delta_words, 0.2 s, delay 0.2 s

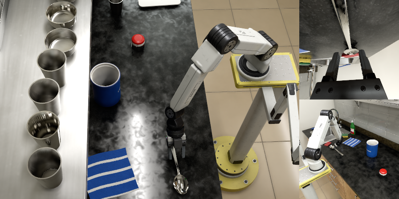R 156 1418 643, 9 81 -58, 99 0 16, 40. Camera 1476, 3 84 54, 100 -4 0

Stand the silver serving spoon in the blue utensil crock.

R down 6 near 1 tipaway 0
